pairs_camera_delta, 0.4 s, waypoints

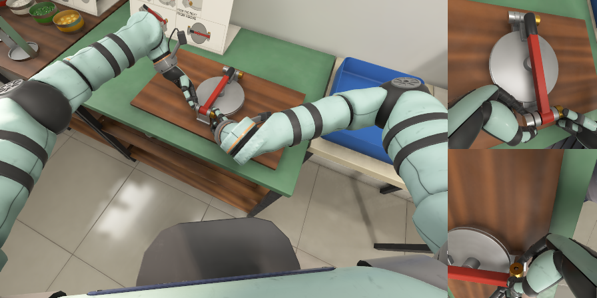R -27 -92 531, -37 -76 53, -12 61 79, 13, tips 12 21 104, 13 55 106, 5 37 62. L -85 -126 545, 39 92 -5, -21 3 -98, 9, tips 13 -23 104, 13 -53 105, 5 -36 61. Base. Head -5 54. Camera 504, 1 -43 -90

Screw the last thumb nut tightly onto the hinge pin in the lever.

R: position x=+0 y=+0 z=+0 rotation rx=-35.4 ry=-14.8 rz=+6.6 grip=-13 thumb thumb_x=+2 thumb_y=+15 thumb_z=-3 index index_x=+2 index_y=-13 index_z=-4 middle middle_x=+0 middle_y=+0 middle_z=-4 | L: position x=-1 y=+2 z=-2 rotation rx=+32.4 ry=+14.7 rz=-6.6 grip=-9 thumb thumb_x=+1 thumb_y=-13 thumb_z=-4 index index_x=+2 index_y=+12 index_z=-4 middle middle_x=+0 middle_y=+0 middle_z=-4 | base forward=+0 left=+0 turn_left=+0.0 | head pan=+0.0 tilt=-0.1
